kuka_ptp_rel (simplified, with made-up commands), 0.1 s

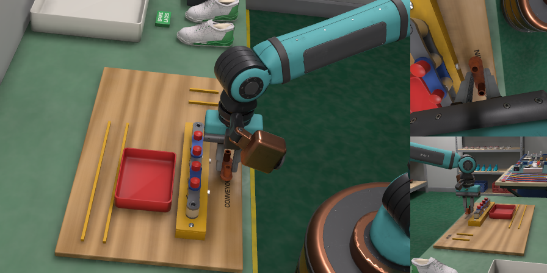R joints 0 -2 107 0 74 -67, 631 3 48, 0 0 -100, -93 38 0, 21. Camera 1132 929 972, -33 -70 -63, -93 35 10

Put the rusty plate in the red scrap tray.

PTP_REL {A1 0.16, A2 1.21, A3 -2.93, A4 0.00, A5 1.73, A6 -0.16}
GRIP(0.0)
